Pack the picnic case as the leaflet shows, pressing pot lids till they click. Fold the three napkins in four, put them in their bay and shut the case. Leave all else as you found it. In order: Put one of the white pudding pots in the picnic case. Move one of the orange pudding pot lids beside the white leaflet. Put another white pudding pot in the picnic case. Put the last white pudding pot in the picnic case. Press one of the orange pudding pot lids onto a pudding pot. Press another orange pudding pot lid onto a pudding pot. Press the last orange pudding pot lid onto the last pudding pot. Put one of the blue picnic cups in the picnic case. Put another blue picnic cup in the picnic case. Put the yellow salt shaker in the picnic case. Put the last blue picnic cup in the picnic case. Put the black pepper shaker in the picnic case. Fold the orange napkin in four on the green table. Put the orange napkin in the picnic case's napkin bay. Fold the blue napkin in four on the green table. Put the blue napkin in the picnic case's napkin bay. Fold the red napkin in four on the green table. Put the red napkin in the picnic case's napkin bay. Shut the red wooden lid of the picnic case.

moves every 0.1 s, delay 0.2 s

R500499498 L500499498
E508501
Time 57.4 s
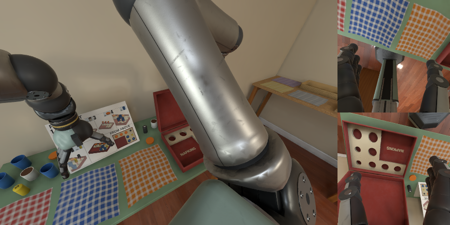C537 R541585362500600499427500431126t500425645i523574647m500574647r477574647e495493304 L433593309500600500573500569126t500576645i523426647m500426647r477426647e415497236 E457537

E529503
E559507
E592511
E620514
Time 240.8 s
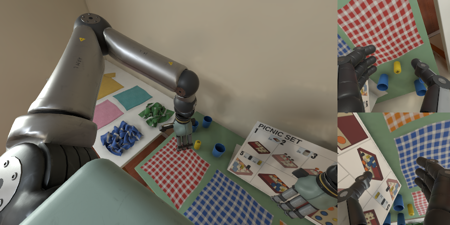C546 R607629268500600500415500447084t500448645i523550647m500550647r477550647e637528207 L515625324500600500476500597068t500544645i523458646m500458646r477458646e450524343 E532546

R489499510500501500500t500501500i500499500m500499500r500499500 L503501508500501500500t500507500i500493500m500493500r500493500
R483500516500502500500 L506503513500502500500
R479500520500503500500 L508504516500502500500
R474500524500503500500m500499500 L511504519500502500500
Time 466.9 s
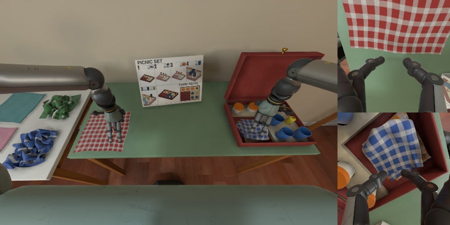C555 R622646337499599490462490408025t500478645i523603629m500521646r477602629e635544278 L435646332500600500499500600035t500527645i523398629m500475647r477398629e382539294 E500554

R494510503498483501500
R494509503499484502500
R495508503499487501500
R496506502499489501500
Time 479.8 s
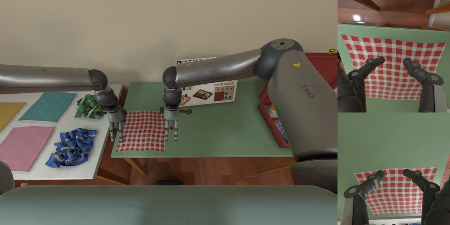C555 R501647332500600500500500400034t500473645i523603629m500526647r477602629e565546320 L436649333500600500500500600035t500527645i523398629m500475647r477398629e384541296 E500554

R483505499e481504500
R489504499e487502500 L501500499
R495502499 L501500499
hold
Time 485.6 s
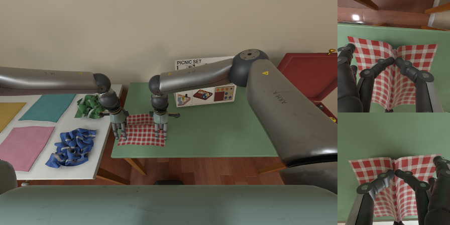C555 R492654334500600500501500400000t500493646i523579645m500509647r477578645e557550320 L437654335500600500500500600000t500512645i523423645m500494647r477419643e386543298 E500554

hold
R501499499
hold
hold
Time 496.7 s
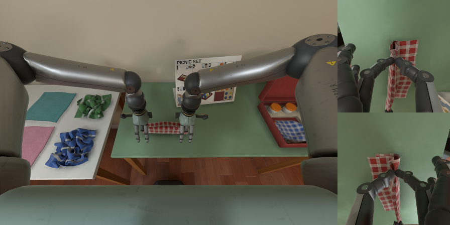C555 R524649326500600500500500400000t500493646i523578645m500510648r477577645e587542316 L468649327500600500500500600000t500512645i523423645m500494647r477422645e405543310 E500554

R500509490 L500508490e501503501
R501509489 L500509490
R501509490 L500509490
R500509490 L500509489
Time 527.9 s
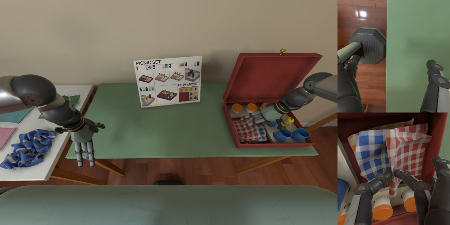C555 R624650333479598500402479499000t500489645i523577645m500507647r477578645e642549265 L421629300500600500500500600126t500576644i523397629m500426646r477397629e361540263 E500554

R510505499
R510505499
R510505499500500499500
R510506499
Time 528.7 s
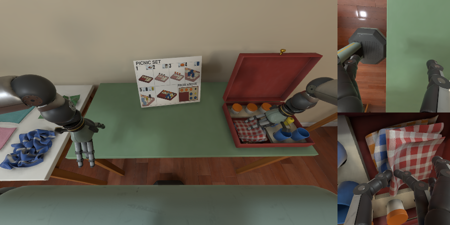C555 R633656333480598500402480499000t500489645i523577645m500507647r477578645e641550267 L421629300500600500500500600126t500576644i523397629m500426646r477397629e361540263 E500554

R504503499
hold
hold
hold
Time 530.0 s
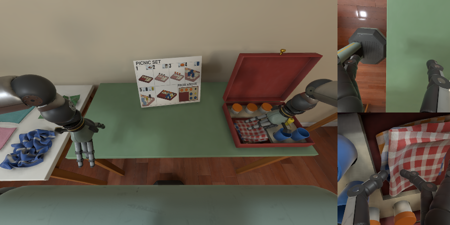C555 R637658333485599500401485500025t500478645i523601631m500521646r477601631e641550267 L421629300500600500500500600126t500576644i523397629m500426646r477397629e361540263 E500554

hold
R500499499
hold
hold
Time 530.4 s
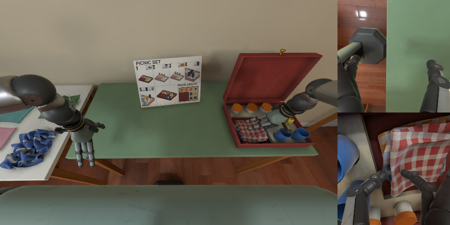C555 R637657333487599500401487500026t500477645i523603629m500521646r477601631e641550267 L421629300500600500500500600126t500576644i523397629m500426646r477397629e361540263 E500554

Rr500503497
R499498499
R499492499500500499500
R498486499500500498500
R497482498500500498500
R497479498500500497500
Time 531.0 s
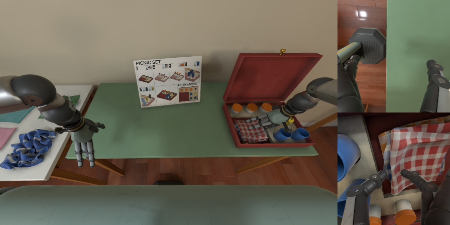C555 R637655333488599500401488500026t500477645i523603629m500521646r477601631e641550266 L421629300500600500500500600126t500576644i523397629m500426646r477397629e361540263 E500554

R496478498500500497500
R494478497500500497500
R493478496500500497500
R493479495500500497500
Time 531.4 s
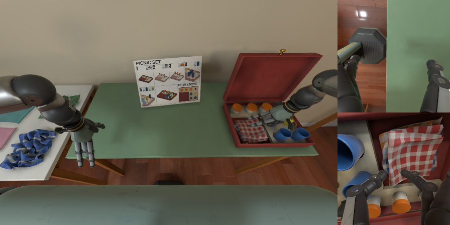C555 R636646332493600500400493500026t500477645i523603629m500521646r477601631e642547263 L421629300500600500500500600126t500576644i523397629m500426646r477397629e361540263 E500554

R493479495500500497500
R492480496500500497500
R493483496500500497500
R495487497
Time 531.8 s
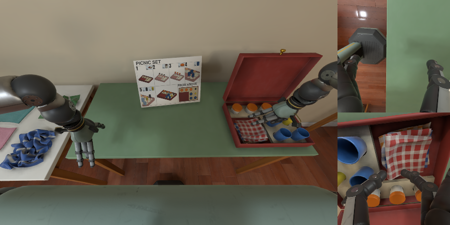C555 R633637331497600501400497500026t500477645i523603629m500521646r477601631e643546260 L421629300500600500500500600126t500576644i523397629m500426646r477397629e361540263 E500554

R498493498499500499500
R499497499
hold
hold
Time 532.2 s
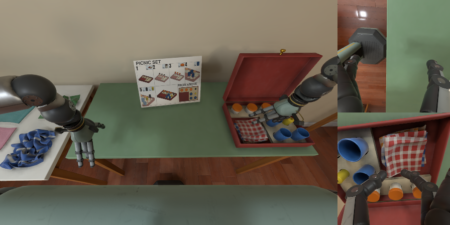C555 R632633330499600500400499500026t500477645i523603629m500521646r477601631e643545260 L421629300500600500500500600126t500576644i523397629m500426646r477397629e361540263 E500554

R501495500503500500500t500496500m500504500
R502489502505500500500t500493500m500507500
R504483505508500500500t500492500m500507500
R506480507510500500500m500505500
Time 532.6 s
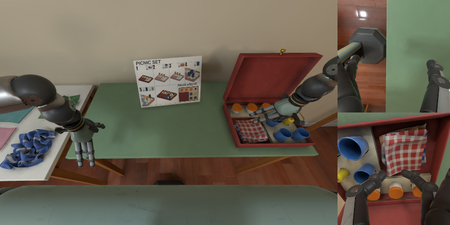C555 R632631331499600504400499500031t500475645i523603629m500524646r477601631e644545258 L421629300500600500500500600126t500576644i523397629m500426646r477397629e361540263 E500554

R507475508513500500500t500497500
R508470510515500500500
R509467513515500500500
R509465515515500499500
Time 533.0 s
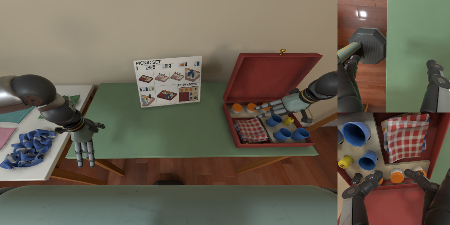C555 R635621336499597522400499499041t500470645i523603629m500529647r477601631e646547248 L421629300500600500500500600126t500576644i523397629m500426646r477397629e361540263 E500554

R509464517512500499500
R507464518508500500500
R506463520506500500500
R506464520505500500500
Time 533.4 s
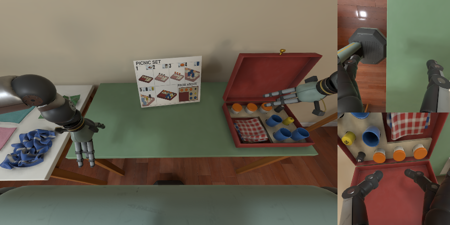C555 R639606344499592539400499499041t500470645i523603629m500529647r477601631e647548244 L421629300500600500500500600126t500576644i523397629m500426646r477397629e361540263 E500554

R506465520504500500500e496485515
R506464520504500500500e496483516
R506463520504500500500e495483517
R506465520504500500500e494484518
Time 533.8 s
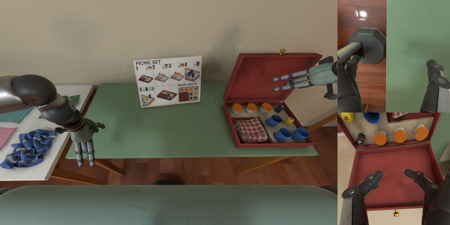C555 R642590354499589545400499499041t500470645i523603629m500529647r477601631e645542250 L421629300500600500500500600126t500576644i523397629m500426646r477397629e361540263 E500554

R505466522503499502500e492482520
R505470522502499503500e490478522
R504476521502498504500e489477521
R503480518502497504500e489480519
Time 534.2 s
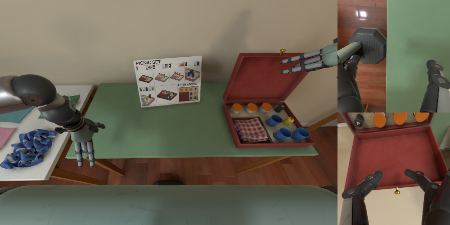C555 R645576364496587549400496498041t500470645i523603629m500529647r477601631e642534259 L421629300500600500500500600126t500576644i523397629m500426646r477397629e361540263 E500554

R502486513501498503500e490484517
R502491509500499503500e491487513
R501495504
hold
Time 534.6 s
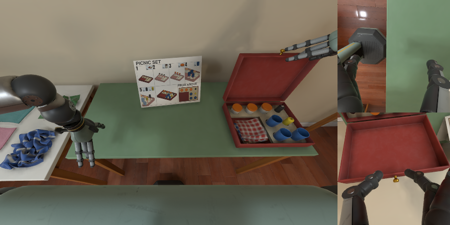C555 R646570370489586550401490494041t500470645i523603629m500529647r477601631e638526265 L421629300500600500500500600126t500576644i523397629m500426646r477397629e361540263 E500554

hold
hold
hold
R498500505
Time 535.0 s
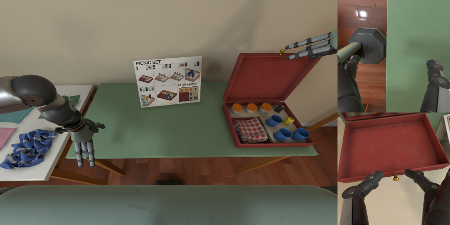C555 R646569371489586550401490494041t500470645i523603629m500529647r477601631e637526266 L421629300500600500500500600126t500576644i523397629m500426646r477397629e361540263 E500554

R497502511
R497504517
R496505521
R496504523
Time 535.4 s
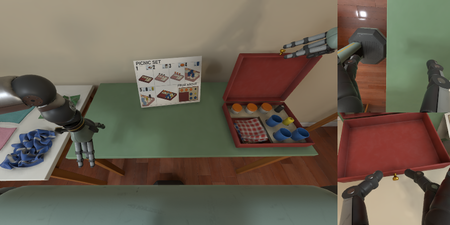C555 R646571376489586550401490495041t500470645i523603629m500529647r477601631e635525270 L421629300500600500500500600126t500576644i523397629m500426646r477397629e361540263 E500554

R496504524
R496504522
R496504521
R497503516
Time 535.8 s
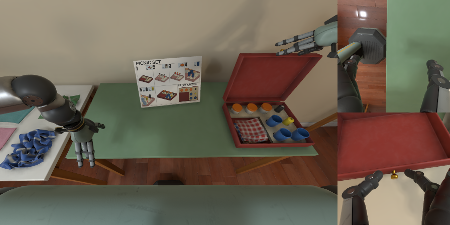C555 R644573386488586550401490494041t500470645i523603629m500529647r477601631e628523281 L421630300500600500500500600126t500576644i523397629m500426646r477397629e361540262 E500554

R498502511
R499500505
hold
hold
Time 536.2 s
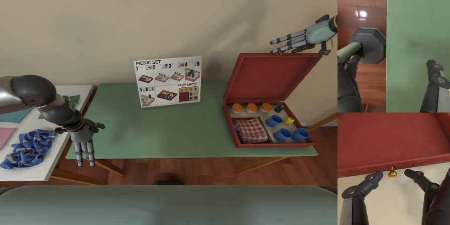C555 R644574392489586550401490494041t500470645i523603629m500529647r477601631e623523287 L421630300500600500500500600126t500576644i523397629m500426646r477397629e362540262 E500554

hold
R499499498
hold
R499501500
R500504504
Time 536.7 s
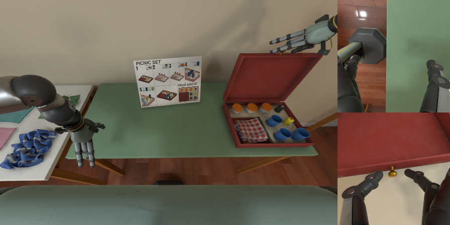C555 R643574392489586550401490494041t500470645i523603629m500529647r477601631e623523287 L421629300500600500500500600126t500576644i523397629m500426646r477397629e361540262 E500554

R500506506
R499507508
R499507507
R499506506
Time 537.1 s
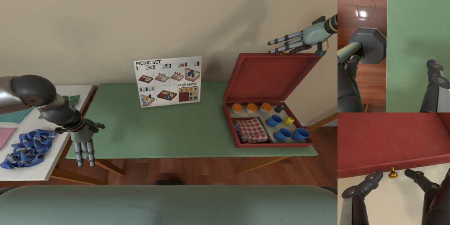C555 R644577395489586550401490495041t500470645i523603629m500529647r477601631e620524291 L421629300500600500500500600126t500576644i523397629m500426646r477397629e361540262 E500554

R500505504
hold
hold
Rt500498501
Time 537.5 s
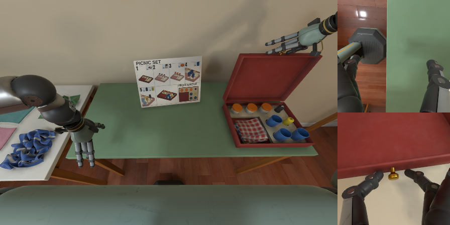C555 R644579398489586550401491494040t500471644i523603629m500529647r477601631e617526295 L421630300500600500500500600126t500576644i523397629m500426646r477397629e362540263 E500554

hold
R499502498
R500500498
R501499498t500498501
hold
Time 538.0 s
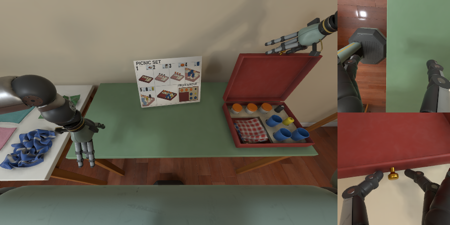C555 R644578398489586550401491494041t500470645i523603629m500529647r477601631e617525295 L421630300500600500500500600126t500576644i523397629m500426646r477397629e362540263 E500554

Rt500498500
R499499497
hold
Rt500500499m500495502
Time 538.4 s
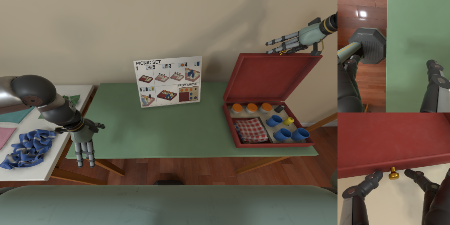C555 R644578398489586550401490494042t500469645i523603629m500529647r477601631e617525295 L421629300500600500500500600126t500576644i523397629m500426646r477397629e362540262 E500554

Rt500511500m500494501
Rt500508502m500494501
Rt500507502m500492499
Rm500492499
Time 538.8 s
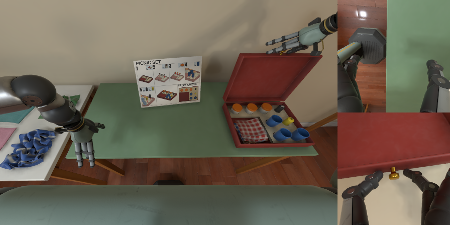C555 R644578398489586550401490494032t500474645i523603629m500524648r477601631e617525295 L421629300500600500500500600126t500576644i523397629m500426646r477397629e361540262 E500554

Rm500492499
Rm500492499
Rm500492498
Rt500501500m500492498
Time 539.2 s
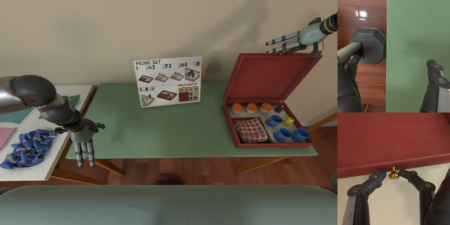C555 R644578398489586550401490494023t500476647i523603629m500517647r477601631e617525295 L421629300500600500500500600126t500576644i523397629m500426646r477397629e362540262 E500554

hold
hold
hold
R501500498500501499500m499495498
R500500498500501497500m499495498
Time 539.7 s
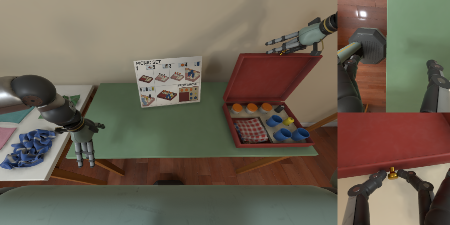C555 R644578398489586550401490494020t500477647i523603629m500514647r477601631e617525295 L421630300500600500500500600126t500576644i523397629m500426646r477397629e362540262 E500554

R500500498500502496500
R501499498500503496500t500501500r500501499
R500499498501502497500t500502500
R500499498501502497500
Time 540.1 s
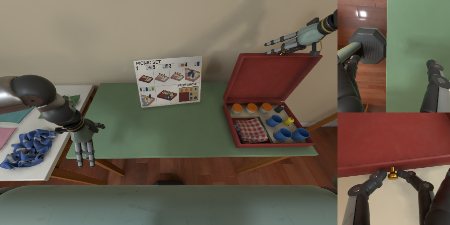C555 R644578398494587550400495497019t500477647i523603629m500514647r477601631e619525292 L421630300500600500500500600126t500576644i523397629m500426646r477397629e362540262 E500554

Rr500502498
hold
R501499498500500500500
hold
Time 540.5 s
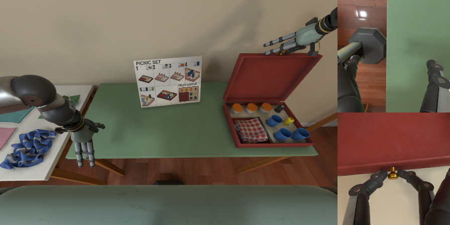C555 R643578397497586550400498498018t500479647i523603629m500514646r477599632e621525290 L421630300500600500500500600126t500576644i523397629m500426646r477397629e362540262 E500554

hold
R501498493
R501497487501500500500
R501495482502500500500
R500495480
R499495480501500500500
